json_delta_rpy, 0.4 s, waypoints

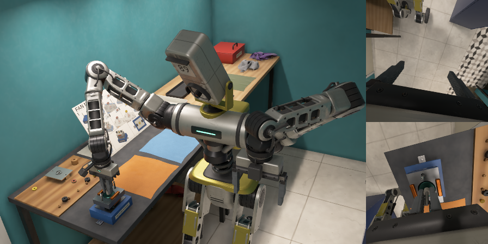R 301 -340 105, 0 0 -100, 0 -100 0, 15. L 364 270 335, 0 0 -100, 0 100 0, 110. Base. Camera 1102 480 970, -76 -44 -47, -47 88 -7

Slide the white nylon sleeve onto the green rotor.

{"right": {"position": {"x": 0.1, "y": 0.0, "z": -2.9}, "rotation": {"roll": -0.1, "pitch": -0.1, "yaw": 0.1}, "grip": 0.09}, "left": {"position": {"x": -0.3, "y": 0.0, "z": 0.0}}, "base": {"forward": -0.2, "left": 0.0, "turn_left": 0.0}}
